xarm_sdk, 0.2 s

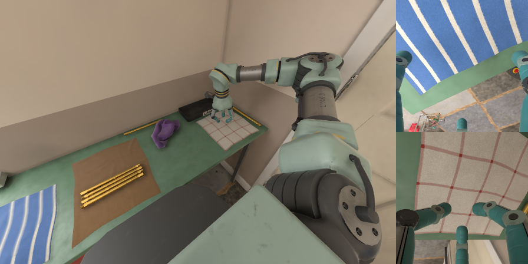R 454 -461 825, -1 -20 -98, -28 -94 20, 35, tips 0 -26 146, 22 13 147, -22 13 146. L 347 445 791, 0 0 -100, 0 -100 0, 142, tips 0 82 147, 71 -41 147, -71 -41 147. Base. Head -35 45. Camera 91 -47 1262, 58 -41 -71, -57 -82 0
right.set_servo_cartesian([453.9, -461.1, 825.4, 168.6, -2.6, -16.0])
right.set_gripper_position(208)
right.move_thumb(0.0, -25.7, 146.5)
right.move_index(21.8, 12.7, 146.5)
right.move_middle(-21.9, 12.8, 146.4)
left.set_servo_cartesian([346.5, 445.4, 790.6, 179.9, 0.1, 0.0])
left.set_gripper_position(850)
left.move_thumb(0.0, 82.0, 146.6)
left.move_index(71.1, -41.0, 146.5)
left.move_middle(-71.1, -41.0, 146.5)
base.move(0.0, 0.0, 0.0)
head.move(-35.0, 44.9)

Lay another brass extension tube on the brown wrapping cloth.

right.set_servo_cartesian([454.2, -514.7, 825.2, 166.7, -1.8, -8.9])
right.set_gripper_position(210)
right.move_thumb(0.0, -25.2, 146.3)
right.move_index(22.1, 12.8, 146.2)
right.move_middle(-22.3, 13.0, 146.1)
left.set_servo_cartesian([346.6, 445.4, 790.8, 179.8, 0.1, 0.0])
